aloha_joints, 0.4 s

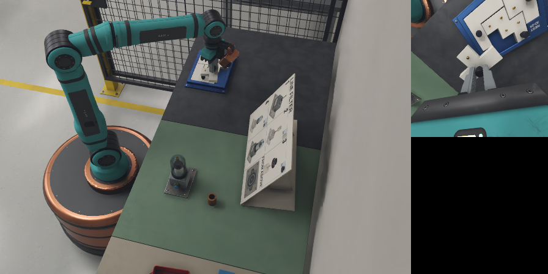R joints -33 -6 104 0 83 52, 507 288 985, 0 -1 -100, 32 95 -1, 17. Base. Camera 899 -1000 2285, -20 57 -80, 96 28 -4
[-0.577, -0.109, 1.809, -0.008, 1.443, 0.906, 0.15, 0.000, 0.000, 0.000]

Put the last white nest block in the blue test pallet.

[-0.665, -0.016, 1.817, 0.004, 1.339, 1.174, 0.01, 0.000, 0.000, 0.000]
